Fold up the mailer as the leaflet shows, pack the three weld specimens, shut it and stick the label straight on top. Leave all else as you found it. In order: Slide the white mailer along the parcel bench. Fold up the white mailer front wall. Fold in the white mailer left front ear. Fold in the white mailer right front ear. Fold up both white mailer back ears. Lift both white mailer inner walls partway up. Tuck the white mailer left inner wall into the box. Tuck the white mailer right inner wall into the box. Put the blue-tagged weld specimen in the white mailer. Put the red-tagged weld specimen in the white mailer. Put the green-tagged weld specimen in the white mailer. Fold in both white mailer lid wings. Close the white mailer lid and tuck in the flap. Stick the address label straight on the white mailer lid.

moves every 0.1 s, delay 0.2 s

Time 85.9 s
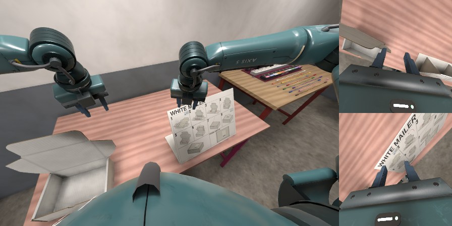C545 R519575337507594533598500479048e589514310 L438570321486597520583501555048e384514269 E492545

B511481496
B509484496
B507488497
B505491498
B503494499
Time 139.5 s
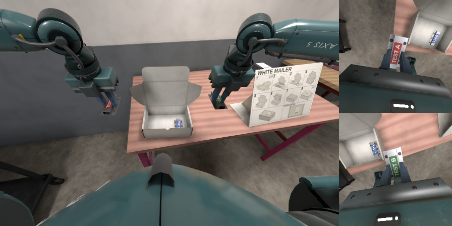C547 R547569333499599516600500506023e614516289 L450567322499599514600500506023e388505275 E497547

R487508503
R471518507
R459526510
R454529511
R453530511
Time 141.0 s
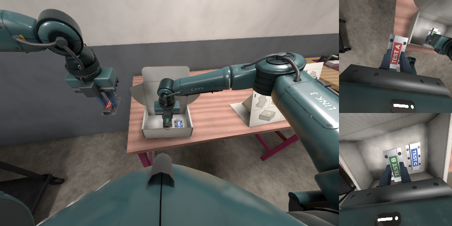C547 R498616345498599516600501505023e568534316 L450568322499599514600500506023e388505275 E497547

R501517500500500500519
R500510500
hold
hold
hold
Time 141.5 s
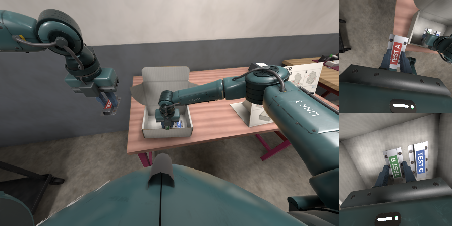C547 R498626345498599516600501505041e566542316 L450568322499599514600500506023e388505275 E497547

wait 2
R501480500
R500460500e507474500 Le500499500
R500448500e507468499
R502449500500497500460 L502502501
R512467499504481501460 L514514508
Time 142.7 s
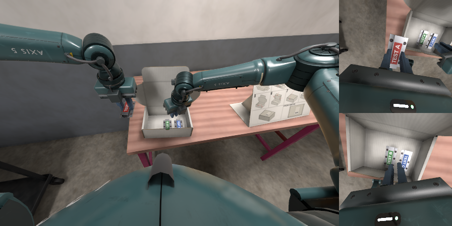C547 R508603343483596523584502554007e584529312 L463580330499599514600500506023e397506286 E497547

R523499493505461507500 L538540523501501500500
R521499492503463507500 L533541520
R521499492503463508500 L522546514e529524517
R521498492502464508500e523523481 L510552507e514512507
R516498493502473506500e514520487 L504549503e511528508
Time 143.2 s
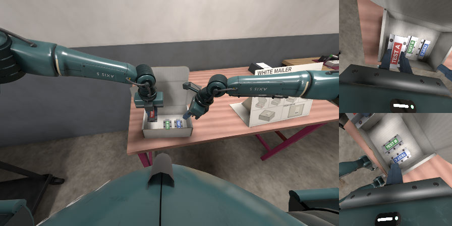C547 R521602339457590511526501597000e607533300 L482603342499599514600501505023e419518304 E497547

R507499497501487503500 L501540501e506529506
R500500500 L499531500
L499521500500500500519
L500512500
hold
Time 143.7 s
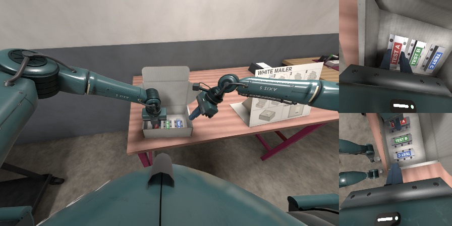C547 R526601338449586498495499600000e614540294 L484624343499599515600500506023e427530308 E497547

hold
hold
hold
L500481500
R501499500 L500460500
L500448500
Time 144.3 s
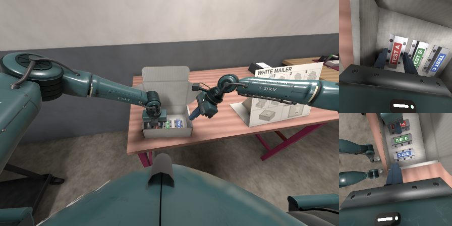C547 R526601338449586498495499600000e613540294 L484627343499599514600500506042e427532308 E497547

L497446499500500500484
L484456497
L470467494499499500500e471479484
L460470492496496499500e466482480
L457469491493492498500
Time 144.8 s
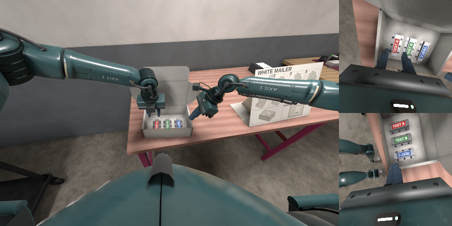C547 R526601338449586498495499600000e613539294 L483604343499599515600500505035e420519304 E497547

L461472490486484497500
L468476490481477495500
L478479495479474493500
L486480500479474492500
L495481506480475490500
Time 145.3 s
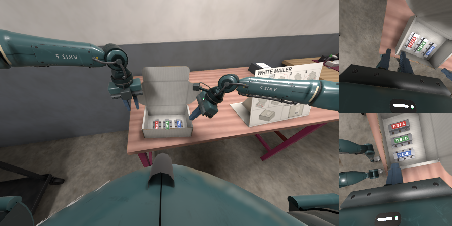C547 R526601338449586498495499600000e614539294 L461587337504600496596498529026e403513294 E497547

L501482512482475488500
L506481518484475487500
L509481521486476485500
L511481522488476484500
L510482522490477483500
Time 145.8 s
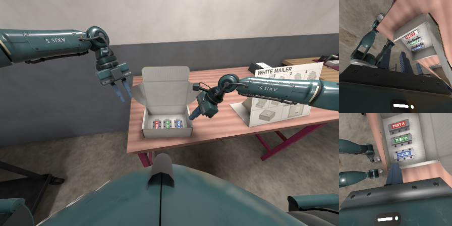C547 R526601338449586498495499600000e614539294 L458575342533589469571499571026e402518295 E497547

L509481523492477482500
L508481524493478482500
L508481524494478482500
L509481524494478481500e490509494
L507481525494478481500e489509492
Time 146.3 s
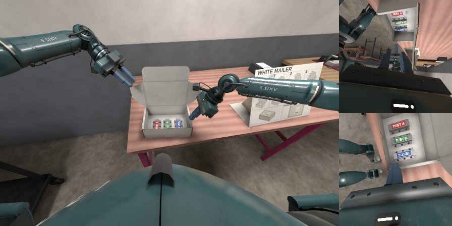C547 R526601338449586498495499600000e614539294 L463566353568569475536497593026e402525296 E497547

L506482524495479483500e489508492
L503489514497487490500
L501496504
R500500500
hold
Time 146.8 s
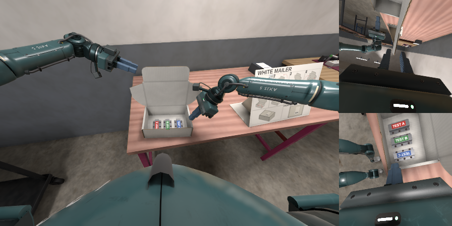C547 R526601338449586498495499600000e614540294 L467556366591541502497503600026e397529293 E497547

hold
hold
hold
L501500499
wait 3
R500507500 L509505501500500499494
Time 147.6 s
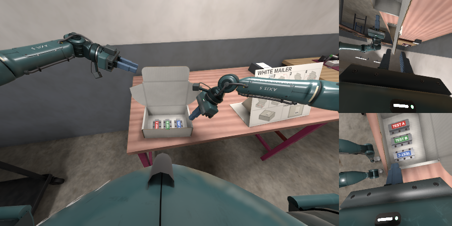C547 R526601338449586498495499600000e613540294 L468555366591541502496503600026e397529293 E497547

R500514500 L519510502500500499486
R500515500 L522511502
R500512500 L518508501500500500486
R501508499 L510504500
R501505500
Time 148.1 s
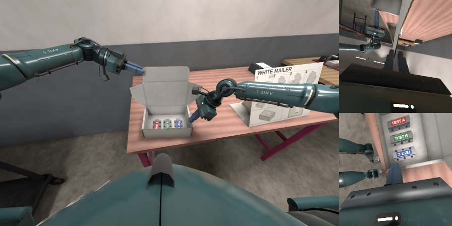C547 R526606337449586498495499600000e613541294 L475559367592540502496503600007e399531295 E497547

R501504500 L501502499501500501500
L500503497505500501500
L500505491518500501500
L500507485530500502500
L500511480540500502500
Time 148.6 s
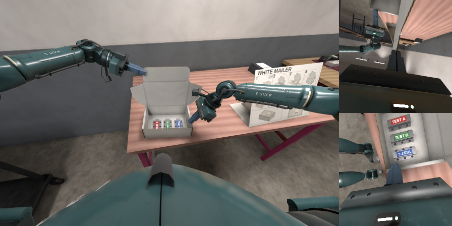C547 R526607338449586498495499600000e613542295 L476559366592540505496496600001e398531295 E497547

L500514479546500503500
L500518480548500503500
L500520484547500503500
L500521489544500503500
L501521493540500502500
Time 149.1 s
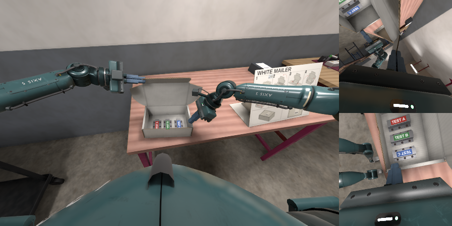C547 R526607338449586499495498600000e613543295 L477564355590526534496425566001e382541279 E497547

L501520497538500502500
L501520499537500503500
L500521502538500503500
L500521505540499502500
L500521508542499502500
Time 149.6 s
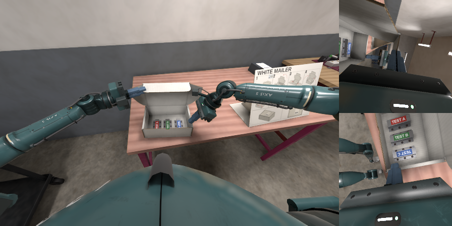C547 R526607338449586499495499600000e613542295 L477571352590499543499400501001e383570267 E497547

L499520511543498503500
L499517509534498502500
L500510506517498500500
L500503501496498500511
L501495497475498499500e473485489
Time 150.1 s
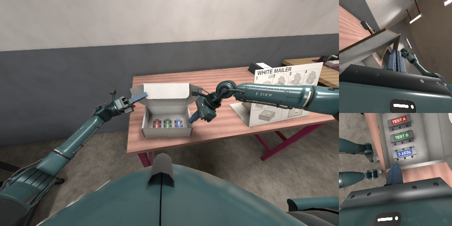C547 R526607338449586499495499600000e613542295 L476579355591470530501430428001e403594267 E497547

R501504500 L501488494462498498519
L501484494457499498500
L495486494464499499508
L482493491479499499500
R506498501500501499526 L471501489500501501496
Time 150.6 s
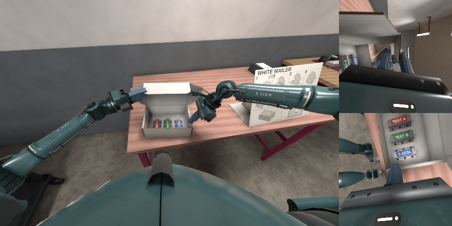C547 R526607338449586498495499600000e613543295 L477574352590490542500403475030e390582265 E497547

R517486503 L466508490523505506500
R523473510500500501500 L470509494536510513500
R521465522501499503500 L481504501535515522500
R516463532501500504500 L489499508530518529500
R513463536501500505500 L492497510526519532500
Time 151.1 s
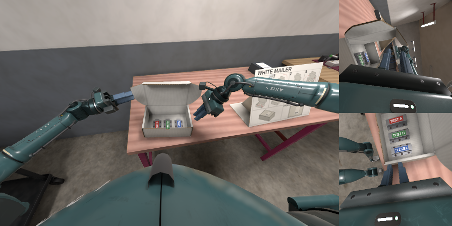C547 R532601340449586499496499600016e616540291 L463575348593491535507410457026e384578259 E497547

R512464537502500505500 L493497511525520533500
R511464538502500505500 L492497512525519533500
R509468536501500505500 L491498513525519533500
R505476531501500504500e484493514 L490498514524519533500
R502486522502500503500e487493512 L491498517523517531500
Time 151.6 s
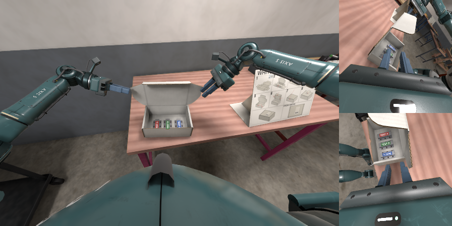C547 R540580359441581501495496600026e613537295 L458574353592538506524457413026e388564278 E497547

R500494510e495497504 L494501521520515527500
L497503519514511519500
L499502511507505509500
hold
hold
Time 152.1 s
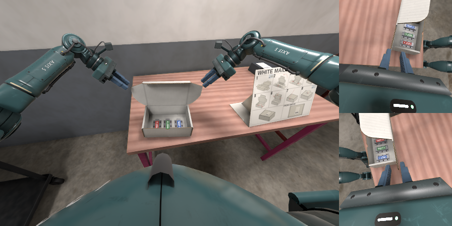C547 R541573368437578502495494600026e608534299 L453574363562578506504504400026e395551291 E497547

hold
R499504503498500500500 L505503505498502500500
R497507506496500500497 L509507511497504500497
R492512505 L512512509498503500500
R488516502499500500497 L513517503499501500500
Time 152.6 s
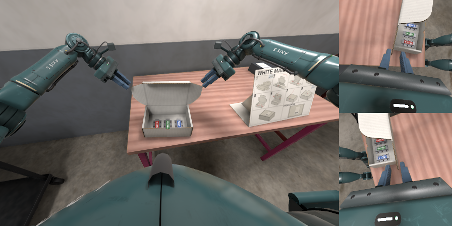C547 R541574369437578501495495600026e607535300 L455575365562579503502503400026e397550293 E497547

R485518499 L514519500500500500497
R486518499500500499497 L514518500
R492512500 L509511500500500500497
R497503500501500500497
L500500500500500500497
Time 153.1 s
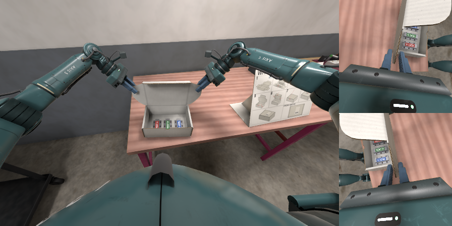C547 R534583370438578499495498600017e603538303 L462584366562579501500502400017e403553296 E497547

R500500500500500500497
L500500500500500500497
R500500500500500500497
L499499500500500500497
R500500500500500500497
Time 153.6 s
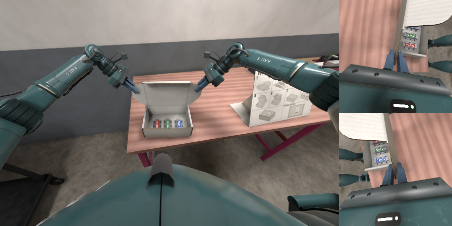C547 R534583370438578499495497600007e603538303 L462584366562579501500501400011e403554296 E497547

R500500500 L500500500500500500497
hold
hold
L500501500500499500500
R500500500500503501508 L500501499500497500500
R500500498500508501500 L500501498500493500508
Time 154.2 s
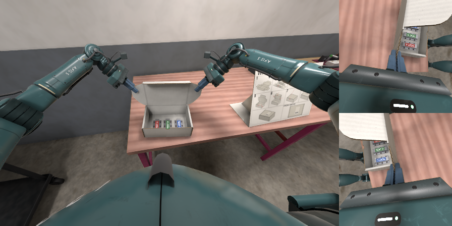C547 R534583370438578499495497600002e603538303 L462584366562579501500501400002e403554296 E497547

R499500495500518501500 L501501495500483500500
R499500493500527501500 L502501492500473499500
R498500491500531501500 L503501490500469499500
R497501491500532500500e515479485 L504501491500468499500
R496501492499531500500e508475490 L505501492500469499500
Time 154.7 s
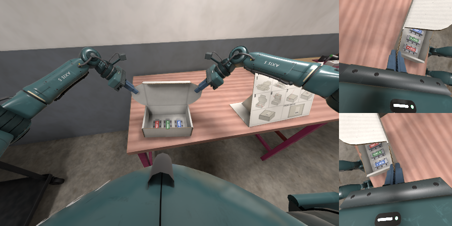C547 R534583368439578515520497598002e610537298 L462584364560579516525501403002e396556290 E497547

R495501492499530500500 L506501493500470499500
R494501493499529500500 L507501494499471499500e500505498
R493501494498529500500e493500507 L507501495499470499500e508510504
R491501494498531500500e491516512 L508501496499468500500
R490502495499533501500e482517519 L510501497499467500500e519503518
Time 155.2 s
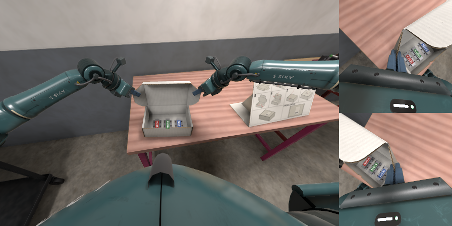C547 R532583363456577546570498571002e615526292 L465585359541578547574501433003e389556283 E497547

R488501497499536501500 L511502498499464499500e528500525
R488501498499536501500 L511501498499463499500e535503527
R492501500499523501500 L507501499499476500500
R497501500499506500510 L501501500499494500510
R504500500499488500500 L495500500499513500500
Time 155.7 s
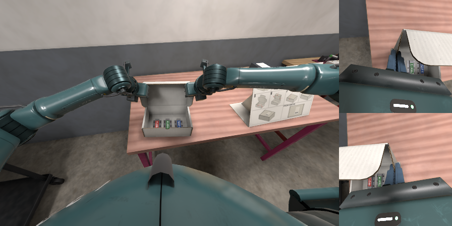C547 R527583360491576564599500514002e603531303 L470585357505578563600500492003e401559293 E497547

R510497500499474499518 L490497499499526501519
R514491497499467499500 L486491496499533501500
R516484494499464500512 L484485493500536500512
R518481494500466500500e529491469 L482481494500534500500
R519481497501468499500 L482481496500531501500
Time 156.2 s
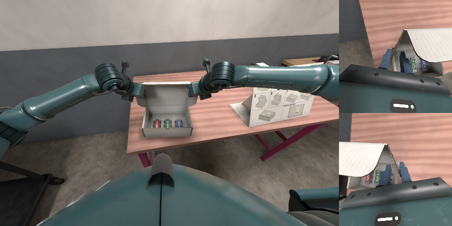C547 R530582359476577558592500539024e611531296 L467584356520579558594501467024e393557287 E497547

R517487501501469499524 L483486500501531500524
R513498509501470501500 L486497508501531499500
R509507516501470502500e494523510 L489507515501530498500
R509511520501468502500e485532519 L490512519501531498500e508505507
R511513521501466502500e477532525 L488513521501533498500e525506525
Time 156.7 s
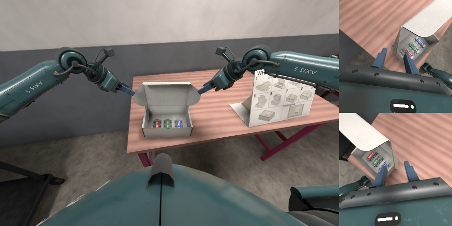C547 R539574360447577536554498584051e621531286 L458576356551578537558501419051e385553280 E497547

R508516518501469503500e471523528 L490515519501531498500
R500526513501478502500e474517521 L500526512501523498500
R496527508502487501500 L505528507501513499500
R497515503501494500500 L503516503501505500500
L500504501501501501500
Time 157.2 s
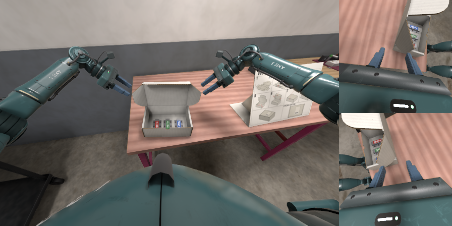C547 R543583369432574503502498600057e608545298 L454584365567574505507501400058e397556291 E497547

R500500500
hold
L500500500
R500500500500500500503 L501500500500500500503
R493500500501500500500 L508499501501500500500
R485500500503501500505 L517499502502501500505
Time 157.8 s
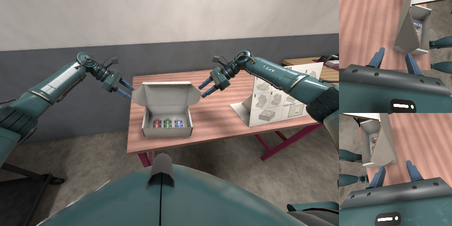C547 R542587370432573500497497600057e606547300 L454588366567574503503502400058e400557293 E497547

R476500497502498501500 L524500500502504499500
R471500494501493502500 L529500497501507498500
R472500494500491503500 L528501496500509497500
R478500496499491504497 L523501497500509496497
R483501497499493505500 L518501497500507495500
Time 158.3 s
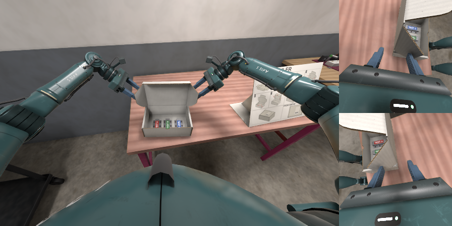C547 R532587369431573499492494600063e603548302 L464588366568573501497504400063e404558295 E497547

R485500496500495505496 L515500496499505495496
R488500494500498504500 L512500495499502496496
R492501494499502503496 L508500495500498497500
R492500496499507503500 L508500496500493497496
R491499498500510504496 L509500498500490496500
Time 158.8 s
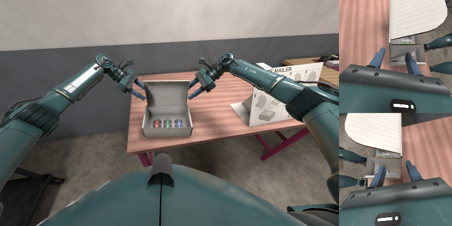C547 R523587366427567490481494598056e598551305 L473588364573568492485504401056e410560298 E497547

R490500500500510503500 L510500501500490497496
R490500503500508502496 L510500504500492499500
R491500506500505501500 L508500506500495499496
R493500507500502500496 L506500507
R496500506 L503500506500500500496
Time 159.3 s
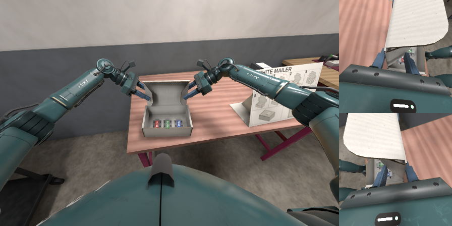C547 R519587366423563500496495600044e602552302 L478588364576564503500504400048e406563295 E497547

R499500504500500500496 L501500504
R500501502 L500501502500500500496
R501502501500500500496 L499502501
L499502500500499500496
R501503500500500499496 L499502501
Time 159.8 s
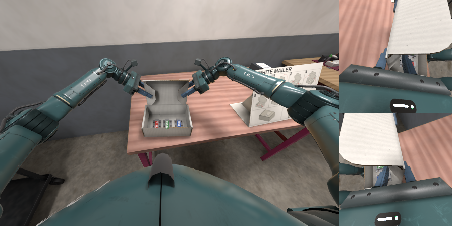C547 R517587368422563501498495600036e599552304 L480588366577564504502504400036e408563296 E497547

L500502501500500500496
R500501500500500500496 L500501501
R500501501500500500494 L500501500500500501494
R500501501500500500494
R500500501500501500494 L500500500500500500494
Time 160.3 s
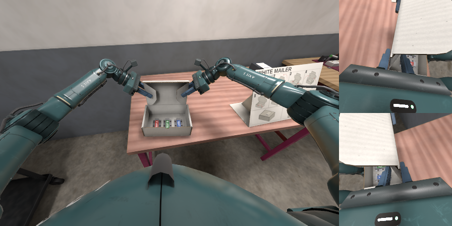C547 R517587368423563501497495600025e599552304 L480589366577564504502504400029e408563296 E497547

R500500500500501500494
R500500501501500500494 L500500500500500500494
R500500500501500500495
R500500500500500500496 L500500500500500500496
R500500499500500500497
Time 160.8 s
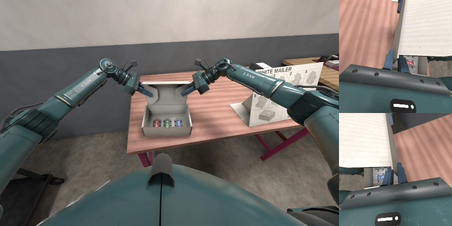C547 R517587368423563501497495600011e599552304 L480589366577564504502504400012e408563296 E497547

R500500500 L500500500500500500497
R500500501500501500509
R500499500
R499498499502501500520
R502498497502502500500 L501500500
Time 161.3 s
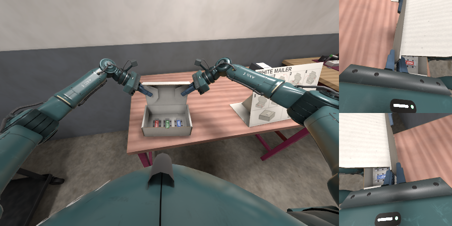C547 R517587368423563501497494600009e599553304 L480589366577564503501504400007e408563296 E497547

R507499496501504500518
R514500496500508500500 L501501497506499500500
R518501495500512498495 L501502493513499500500
R519501484505514492494 L500504490518500500500
R516501470510514485500e533474474 L499505487521500500500
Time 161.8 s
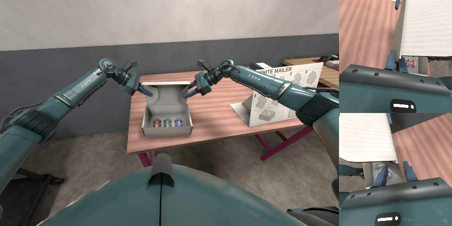C547 R520587367423563508504493600043e605552300 L480589366577564506502507400007e407563295 E497547

R510504466510511487494e527478476 L499507485524500500500
R502512470507505495500e517493482 L499509485525499500500
R499519477505501499494 L501510485525500500500
R499522480505500500494 L501512485525500500500
R499524482505500500494 L501513485526500500500
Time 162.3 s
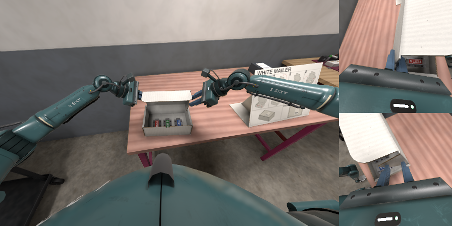C547 R527590353439572533522476595031e619544288 L480592359576557531502546411007e394570282 E497547

R499524484505500500494 L501515486525501499500
R504516494501498498494 L501512489519501499500
R514498510493495496494e498499503
R514487526487491494494 L500501499501501499500
R504484535483488493495
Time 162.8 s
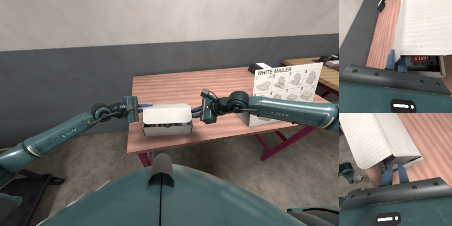C547 R527601345439570537521469593016e622548283 L480598351575538554501581441007e388577267 E497547

R488485537482488493500
R474489531485490494497
R462496522490493495500
R453502512 L500501500
R449507505
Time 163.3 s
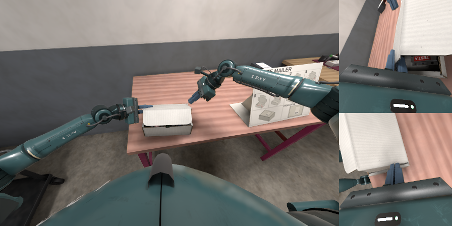C547 R525594362444583504500496600000e604545302 L480598351575538554500581442007e388577267 E497547

R453510501
R466512498 L499501499500500499510
R483513494 L497502498
R496512493 L493503497500500499519
L487503497
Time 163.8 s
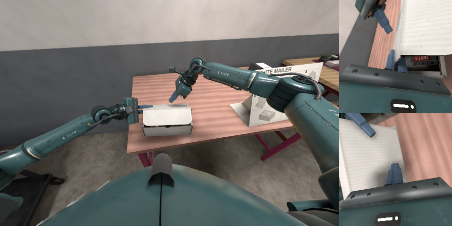C547 R501598364446584499497500600000e584547312 L480598351575538554500581442012e388577267 E497547

L478502498501500499508
L467501499
L466497489497499500494
L477489470492496502500
L491484460486494504494
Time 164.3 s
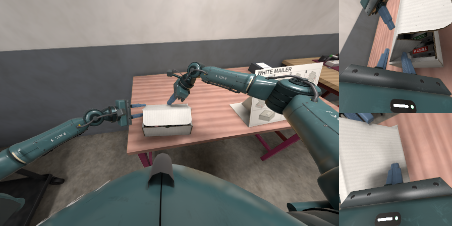C547 R500600363446584500498499600000e585548311 L470600349576537554501582442034e382574261 E497547

L502484467481492505494e491484493
L507486476478490506494e501498505
L508484478475487507494e505499517
L509481476473486508494
L518483476474487508494
